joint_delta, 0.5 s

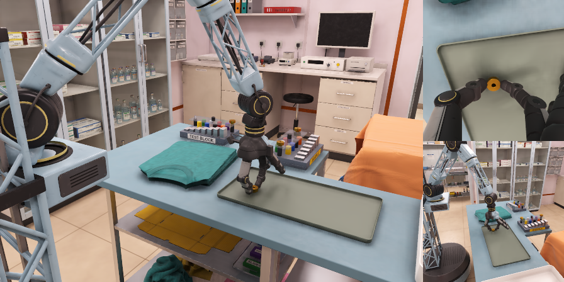R joints 42 38 3 114 -2 26 -25, 531 -381 30, 4 -1 -100, 98 -21 4, 25, tips 0 -25 176, 30 125 157, 0 23 178, -30 125 157. Torso joints 505. Base. Camera -392 -756 537, 81 47 -34, 50 -86 0

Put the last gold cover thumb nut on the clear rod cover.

R530451543497471557406482t500514494i500488510m500478491r500489509 B500500500
